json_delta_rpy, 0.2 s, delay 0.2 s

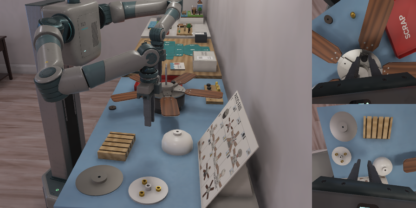R 604 -400 198, 0 0 -100, -3 100 0, 28. L 439 150 139, 0 0 -100, 9 100 0, 33. Base. Camera 994 -1384 771, -31 85 -43, 94 34 -1

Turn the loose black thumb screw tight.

{"left": {"position": {"x": 0.1, "y": -0.4, "z": -0.2}, "rotation": {"roll": 0.1, "pitch": 0.0, "yaw": 24.3}}}
